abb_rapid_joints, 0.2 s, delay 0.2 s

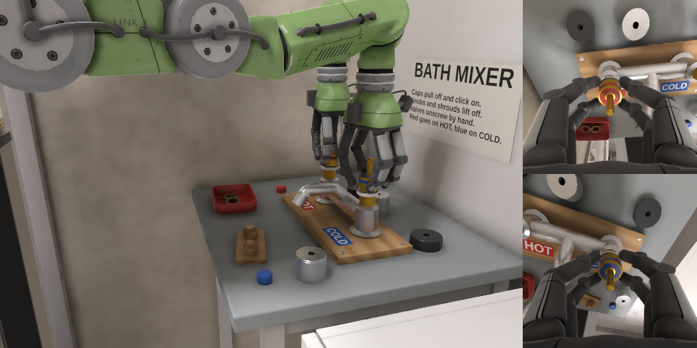R joints -20 -4 82 22 137 124 -133, 521 -40 114, -1 0 -100, 34 -94 0, 24, tips 18 -20 146, 18 20 147, -18 20 147, -18 -20 147. L joints -10 -11 84 29 46 -128 138, 519 120 116, 0 0 -100, -13 -99 0, 24, tips 18 20 147, 18 -20 146, -18 -20 147, -18 20 147. Torso joints 735. Base. Camera 178 -641 341, 24 92 -30, 97 -25 -2
T_ROB_R: MoveAbsJ [-19.8,-4.1,81.5,22.0,136.7,123.9,-133.1], vmax, fine, tool0;
T_ROB_R: g_MoveTo 24.1;
T_ROB_R: Set_thumb [18.3,-19.9,146.4];
T_ROB_R: Set_index [18.4,20.2,146.9];
T_ROB_R: Set_middle [-18.4,20.5,146.7];
T_ROB_R: Set_ring [-18.4,-20.3,146.9];
T_ROB_L: MoveAbsJ [-10.1,-11.3,83.8,29.4,45.6,-127.6,138.2], vmax, fine, tool0;
T_ROB_L: g_MoveTo 24.1;
T_ROB_L: Set_thumb [18.4,19.8,147.0];
T_ROB_L: Set_index [18.4,-20.3,146.3];
T_ROB_L: Set_middle [-18.4,-20.3,147.0];
T_ROB_L: Set_ring [-18.4,20.3,146.7];
Set_torso [734.8];
Set_base [0.0,0.0,0.0];

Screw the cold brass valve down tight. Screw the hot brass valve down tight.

T_ROB_R: g_MoveTo 13.6;
T_ROB_R: Set_thumb [18.3,-15.9,146.3];
T_ROB_R: Set_index [18.4,14.2,146.9];
T_ROB_R: Set_middle [-18.4,15.4,146.7];
T_ROB_R: Set_ring [-18.4,-14.3,146.9];
T_ROB_L: MoveAbsJ [-10.1,-11.3,83.8,29.5,45.5,-127.5,138.2], vmax, fine, tool0;
T_ROB_L: g_MoveTo 13.6;
T_ROB_L: Set_thumb [18.4,12.8,147.0];
T_ROB_L: Set_index [18.4,-16.3,146.3];
T_ROB_L: Set_middle [-18.4,-14.3,147.0];
T_ROB_L: Set_ring [-18.4,15.2,146.7];
